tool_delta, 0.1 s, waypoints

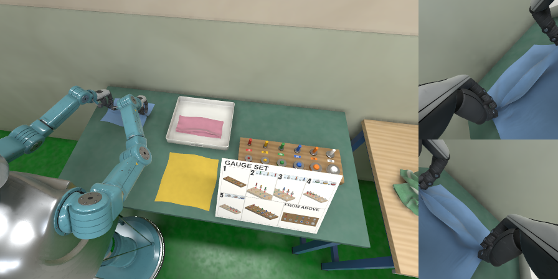R -373 952 761, 1 100 3, 18 -3 98, 0, tips 16 32 124, 21 46 124, 5 46 125. L -571 959 813, 1 100 3, -26 3 -96, 0, tips 15 -35 125, 22 -49 125, 5 -49 124. Base. Camera 1834, -2 86 52, 100 2 0

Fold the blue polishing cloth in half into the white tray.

R500500500500501500500t501510498i499493498m500498498 L502504493500500500500t501488496i499507497m500500500 B500500500
